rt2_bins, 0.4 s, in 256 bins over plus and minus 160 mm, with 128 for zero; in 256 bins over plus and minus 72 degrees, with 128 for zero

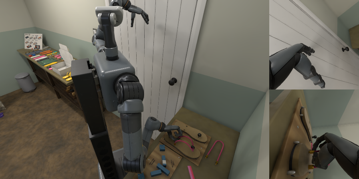R 381 -247 36, 27 -72 -64, 95 8 30, 0, tips 14 38 106, 25 55 109, 6 45 63, -14 43 57. L 352 372 660, 27 19 -94, -91 37 -19, 96, tips 17 13 122, 29 -106 123, 6 -107 125, -18 -107 121. Base. Camera -68 -663 848, 27 77 -58, 94 -35 -3

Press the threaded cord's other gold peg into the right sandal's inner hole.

0 128 127 121 128 128 128 255 128 128 128 128 128 128 128 128 128 128 128 128 128 128 128 128 128 128 0 128 128 128 128 128 128 128 128 128 128 128 128 128 128 128
